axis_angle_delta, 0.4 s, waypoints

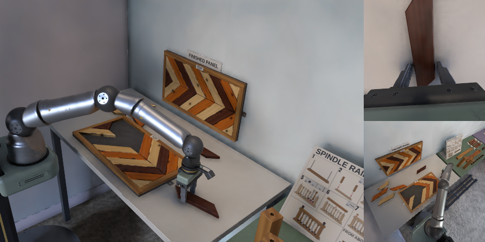R 420 -582 10, 0 0 -100, -97 -24 0, 53. Base. Camera -310 -1264 888, 61 62 -49, 74 -67 6

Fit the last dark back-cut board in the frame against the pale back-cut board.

position: 0.0 0.0 -0.2; rotation: -0.98 -0.08 -0.19 0.1
base: 0.0 -0.1 0.0
